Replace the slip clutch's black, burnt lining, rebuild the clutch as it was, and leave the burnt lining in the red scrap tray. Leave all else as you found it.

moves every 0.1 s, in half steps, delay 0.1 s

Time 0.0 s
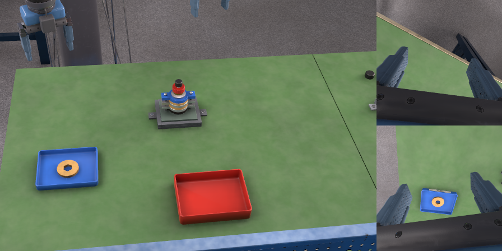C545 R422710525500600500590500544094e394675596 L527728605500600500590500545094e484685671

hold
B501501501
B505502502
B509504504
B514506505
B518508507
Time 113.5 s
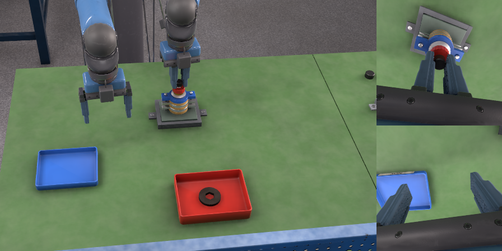C545 R459738497500600500597500523094e442684575 L504737529500600499596500528019e516670607

R501502496
hold
hold
hold
L501518501
L501510501
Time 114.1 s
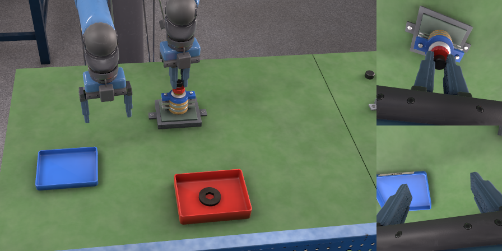C545 R460738497500600500597500523094e442684575 L504737529500600499596500528019e516670607

L501502501
L501496501
hold
hold
hold
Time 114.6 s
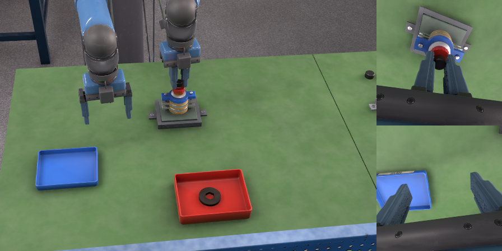C545 R460738496500600500597500523094e442684574 L504737529500600500596500528019e516671608

hold
L501496501501498499525
hold
hold
hold
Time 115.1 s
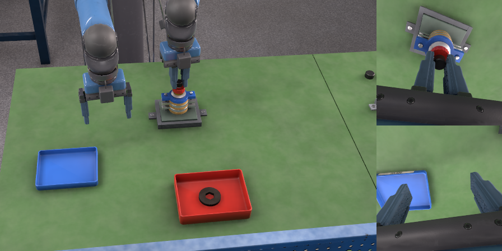C545 R460738497500600500597500523094e442684575 L504737529500600500596500529019e516671608

hold
L499500501
L499498501
L501486501
L507472504
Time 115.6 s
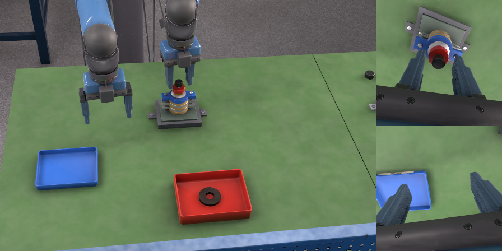C545 R460738497500600500597500523094e442684575 L504736529500600500596500529044e516671608

L523470517500502500500
L540476530500502500540
L559490546500502500540
L574500555500502500540
L582508560500502500540
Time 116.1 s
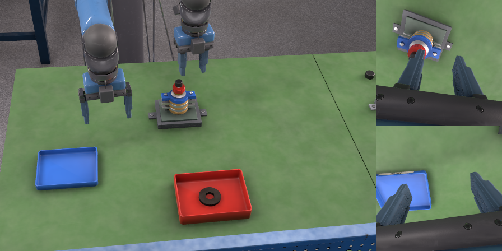C545 R460738497500600500597500523094e442684575 L515731537500600500596500527053e520675615

L583514561500502500533
L580518561
L579520560
L577522558501502499500
L572520553
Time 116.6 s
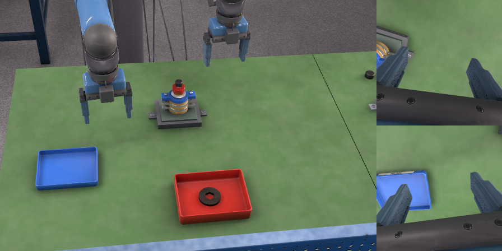C545 R460738497500600500597500523094e442684575 L538735554500600499597500526094e527682632

L554514539500502500500
L534508525
L516504512
hold
hold
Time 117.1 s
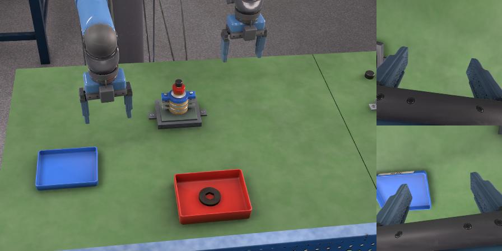C545 R460738497500600500597500523094e442684575 L548738562500600499597501524094e529684639

hold
L500500500
hold
hold
hold
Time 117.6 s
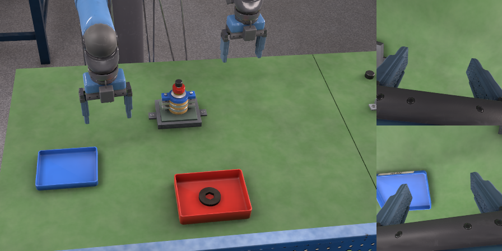C545 R460738497500600500597500523094e442684575 L548738562500600500597500524094e529684639

hold
hold
hold
hold
hold
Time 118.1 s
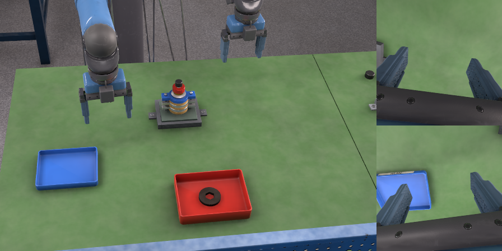C545 R460738497500600500597500523094e442684575 L548738562500600500597500524094e529684639

done
